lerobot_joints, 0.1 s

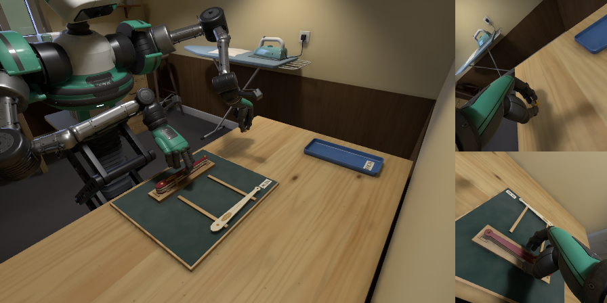R joints 69 27 -75 115 -150 94 -103, 471 4 64, 0 0 -100, 100 0 0, 32, tips 15 23 124, 24 70 125, 7 70 125, -10 40 66, -21 39 60. L joints 123 43 -130 101 84 -98 150, 491 305 87, 0 2 -100, 14 -99 -2, 11, tips 15 -33 124, 24 -59 126, 7 -58 125, -10 -41 61, -21 -40 55. Torso joints 219. Base. Camera 981 -398 508, -54 66 -52, 78 63 -1
{"right_j1.pos": 69.2, "right_j2.pos": 27.1, "right_j3.pos": -74.7, "right_j4.pos": 115.1, "right_j5.pos": -150.2, "right_j6.pos": 94.3, "right_j7.pos": -103.1, "right_grip.pos": 33, "right_thumb_x.pos": 14.6, "right_thumb_y.pos": 23.2, "right_thumb_z.pos": 123.9, "right_index_x.pos": 23.9, "right_index_y.pos": 70.3, "right_index_z.pos": 125.5, "right_middle_x.pos": 6.6, "right_middle_y.pos": 70.4, "right_middle_z.pos": 125.1, "right_ring_x.pos": -10.0, "right_ring_y.pos": 40.0, "right_ring_z.pos": 65.9, "right_little_x.pos": -21.1, "right_little_y.pos": 38.7, "right_little_z.pos": 59.7, "left_j1.pos": 123.2, "left_j2.pos": 43.0, "left_j3.pos": -129.9, "left_j4.pos": 101.2, "left_j5.pos": 84.3, "left_j6.pos": -97.8, "left_j7.pos": 150.1, "left_grip.pos": 11, "left_thumb_x.pos": 15.1, "left_thumb_y.pos": -33.0, "left_thumb_z.pos": 123.8, "left_index_x.pos": 23.7, "left_index_y.pos": -59.0, "left_index_z.pos": 125.9, "left_middle_x.pos": 6.5, "left_middle_y.pos": -58.4, "left_middle_z.pos": 125.3, "left_ring_x.pos": -9.8, "left_ring_y.pos": -41.2, "left_ring_z.pos": 61.1, "left_little_x.pos": -21.1, "left_little_y.pos": -40.4, "left_little_z.pos": 54.9, "t1.pos": 218.6, "forward.pos": 0.0, "left.pos": 0.0, "turn_left.pos": 0.0}

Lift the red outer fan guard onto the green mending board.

{"right_j1.pos": 70.2, "right_j2.pos": 27.4, "right_j3.pos": -77.2, "right_j4.pos": 114.8, "right_j5.pos": -150.3, "right_j6.pos": 93.1, "right_j7.pos": -101.0, "right_grip.pos": 29, "right_thumb_x.pos": 15.1, "right_thumb_y.pos": 25.7, "right_thumb_z.pos": 123.9, "right_index_x.pos": 23.9, "right_index_y.pos": 69.2, "right_index_z.pos": 125.5, "right_middle_x.pos": 6.6, "right_middle_y.pos": 69.3, "right_middle_z.pos": 125.1, "right_ring_x.pos": -10.1, "right_ring_y.pos": 40.0, "right_ring_z.pos": 65.6, "right_little_x.pos": -20.7, "right_little_y.pos": 38.6, "right_little_z.pos": 59.6, "left_j1.pos": 123.4, "left_j2.pos": 43.1, "left_j3.pos": -129.9, "left_j4.pos": 101.4, "left_j5.pos": 84.4, "left_j6.pos": -97.9, "left_j7.pos": 150.1, "left_grip.pos": 0, "left_thumb_x.pos": 15.4, "left_thumb_y.pos": -36.2, "left_thumb_z.pos": 122.9, "left_index_x.pos": 23.1, "left_index_y.pos": -56.5, "left_index_z.pos": 125.2, "left_middle_x.pos": 6.3, "left_middle_y.pos": -56.5, "left_middle_z.pos": 124.2, "left_ring_x.pos": -9.9, "left_ring_y.pos": -41.1, "left_ring_z.pos": 61.2, "left_little_x.pos": -21.4, "left_little_y.pos": -40.5, "left_little_z.pos": 54.1, "t1.pos": 217.7, "forward.pos": -0.1, "left.pos": 0.2, "turn_left.pos": 0.0}
